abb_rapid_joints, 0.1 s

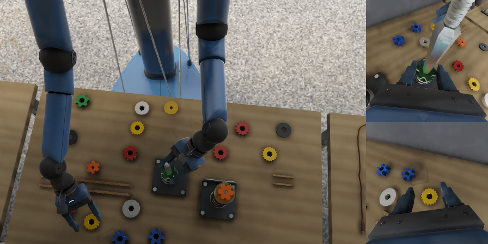R joints 5 22 54 37 -38 128, 699 -191 62, 67 31 -67, 42 -91 0, 66. L joints 0 4 88 42 -68 116, 553 75 115, 41 -62 -67, -84 -55 0, 50. Torso joints 783. Base. Camera 733 128 1220, -30 0 -95, 2 100 -1
T_ROB_R: MoveAbsJ [5.4,22.1,53.9,36.6,-38.2,128.5], vmax, fine, tool0;
T_ROB_R: g_MoveTo 66.2;
T_ROB_L: MoveAbsJ [-0.2,4.1,88.4,42.2,-67.6,115.5], vmax, fine, tool0;
T_ROB_L: g_MoveTo 50.1;
Set_torso [782.9];
Set_base [0.0,0.0,0.0];

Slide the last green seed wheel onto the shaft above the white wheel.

T_ROB_R: MoveAbsJ [5.4,22.1,54.0,36.6,-38.2,128.5], vmax, fine, tool0;
T_ROB_L: MoveAbsJ [0.0,4.1,87.6,42.6,-67.3,114.7], vmax, fine, tool0;
T_ROB_L: g_MoveTo 69.1;
Set_base [0.1,-0.1,0.0];
